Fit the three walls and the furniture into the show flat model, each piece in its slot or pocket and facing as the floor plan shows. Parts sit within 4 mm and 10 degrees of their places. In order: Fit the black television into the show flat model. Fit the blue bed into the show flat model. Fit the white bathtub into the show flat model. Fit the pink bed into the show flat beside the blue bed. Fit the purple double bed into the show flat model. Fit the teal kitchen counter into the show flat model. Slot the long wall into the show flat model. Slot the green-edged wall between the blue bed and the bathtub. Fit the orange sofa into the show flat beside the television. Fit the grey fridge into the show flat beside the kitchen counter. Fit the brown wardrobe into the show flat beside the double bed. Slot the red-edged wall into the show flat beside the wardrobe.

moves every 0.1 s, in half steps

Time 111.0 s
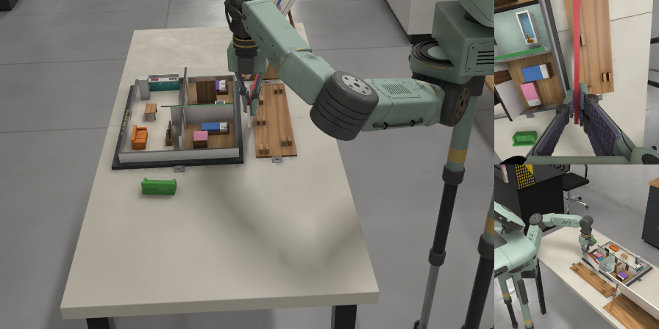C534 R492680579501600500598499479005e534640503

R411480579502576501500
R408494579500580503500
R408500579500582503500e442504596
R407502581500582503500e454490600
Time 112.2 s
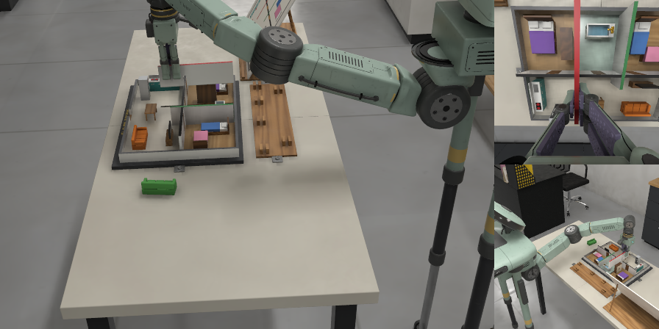C534 R444680620501600500505500400005e508644562

R498500499
hold
hold
hold
hold
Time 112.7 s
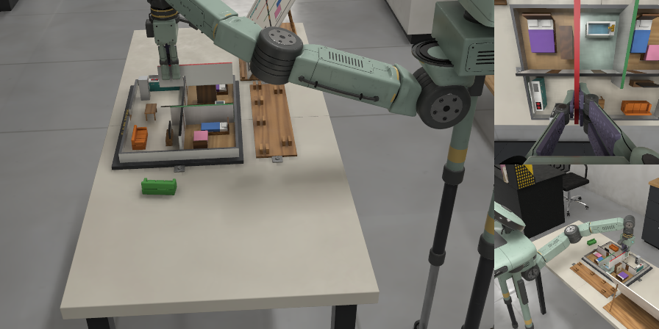C534 R444680620500600500504500400005e508644562

R500504500
R499508502
R497512500
R500514500
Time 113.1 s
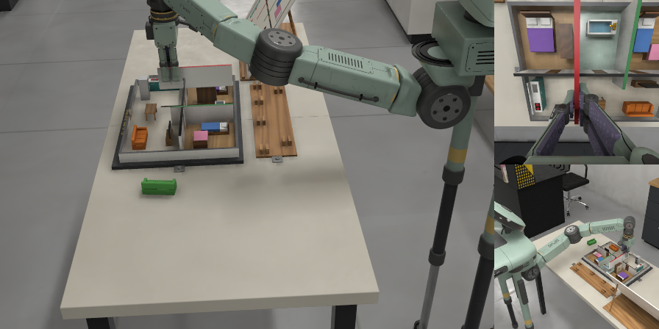C534 R444681621500600500504500400005e508645562

R500518500
R498520499
R498520499
R497520500
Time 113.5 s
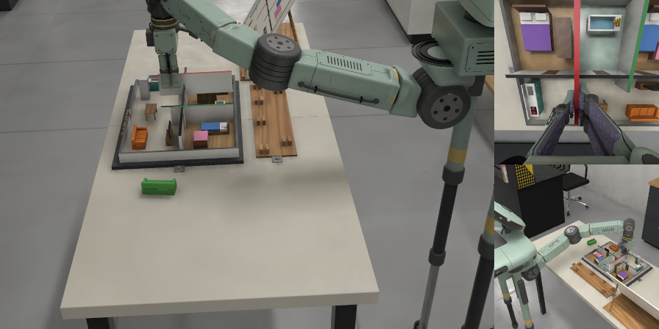C534 R444686620500600500504500400005e508647560

R497518500
R499516502
R500512500
R500508500
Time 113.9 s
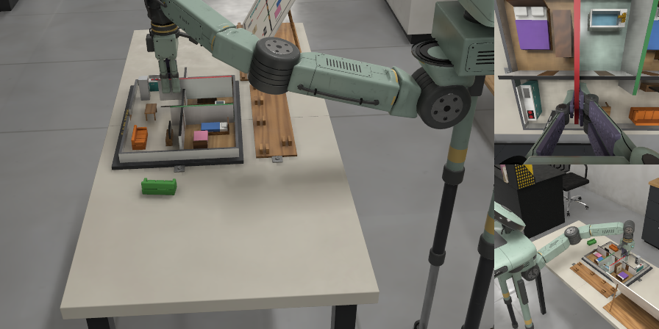C534 R443690620500600500504500400005e507648560

hold
hold
hold
R500506500
R500512500
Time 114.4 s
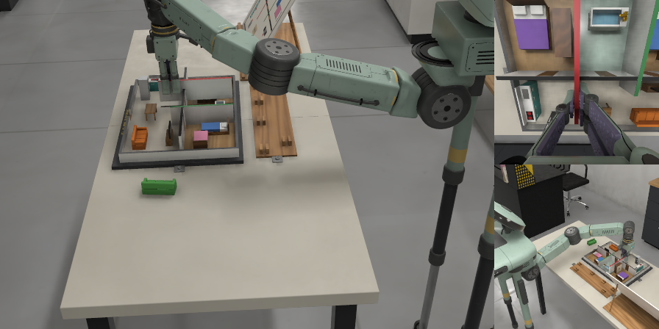C534 R443691621500600500504500400005e507649559

R500516500
R500516500
R500516500
R500514500
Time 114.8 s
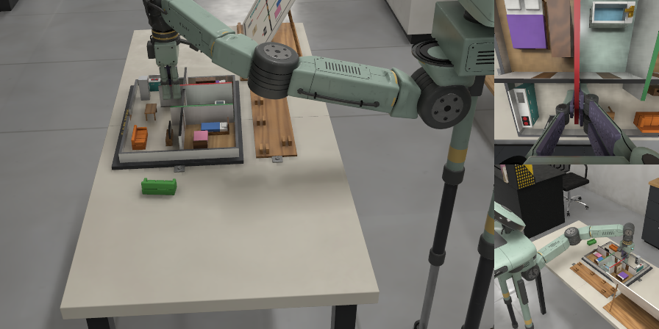C534 R443694621500600500504500400005e507651559

R501512498
R500512500
hold
R500502500
hold
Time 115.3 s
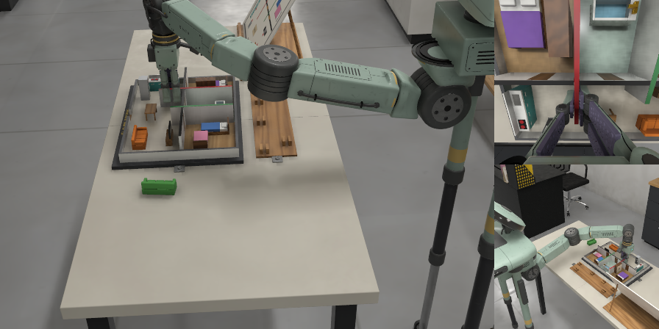C534 R443696620500600500504500400005e506652558

hold
R500502500500500500500
hold
hold
R500502500500500500512
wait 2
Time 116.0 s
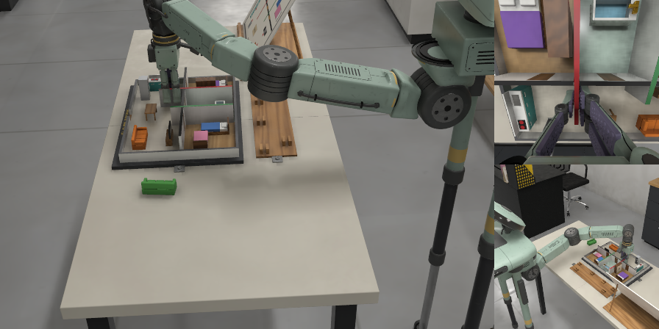C534 R443696620500600500504500400008e506652558

hold
hold
hold
hold
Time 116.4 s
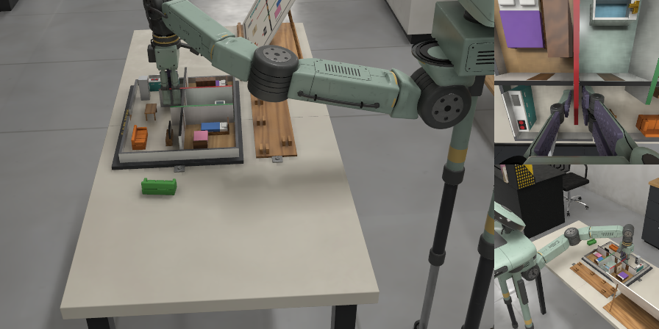C534 R443696620500600500504500400018e506652558

hold
hold
hold
R500484500
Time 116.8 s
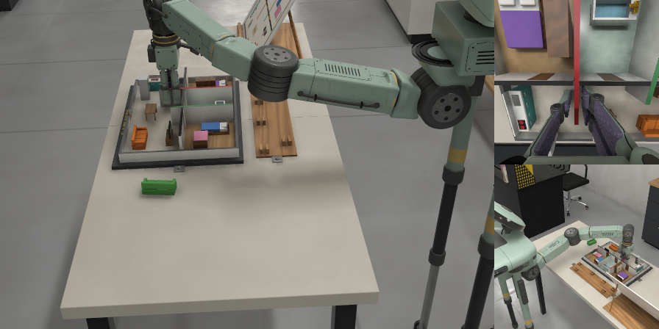C534 R443696620500600500504500400018e506652558

R500464500
R500440500
R503424500500500500540
R519418494500500500540
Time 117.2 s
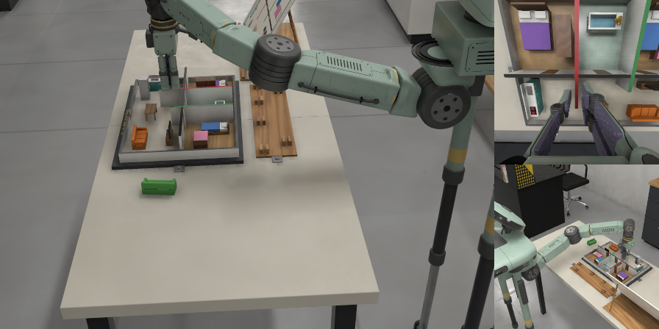C534 R444684620500600500505500400019e508646561

R537426487500500500540
R554442477500500500535
R570456472
R580470469
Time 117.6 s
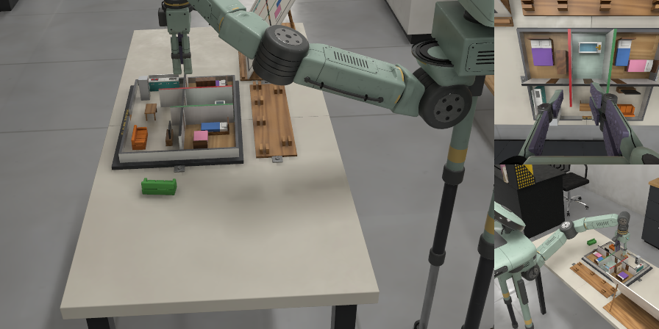C534 R453672617499600500504500400046e511639551

R582482468
R581490467
R577494469
R562498476
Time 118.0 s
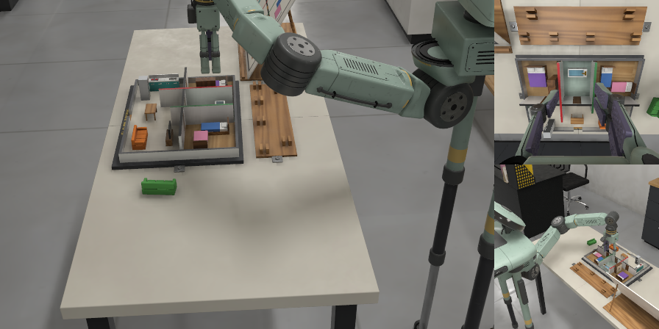C534 R470668610499600500504500400060e515637535

R542500483
R523502492
hold
hold
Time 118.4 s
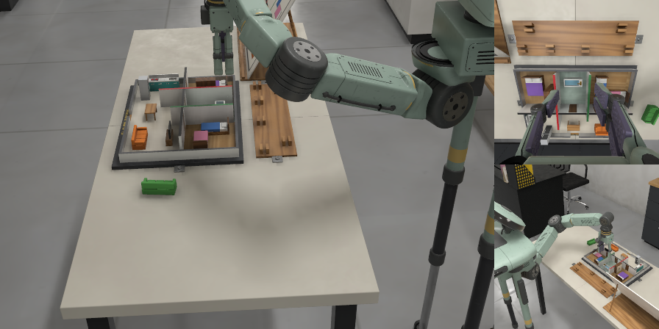C534 R478667607499600500504500400060e517637531

hold
hold
hold
hold
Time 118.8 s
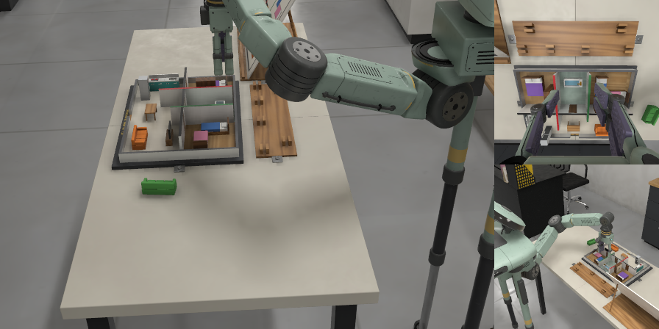C534 R478668607500600500504500400060e517637531

hold
hold
hold
hold
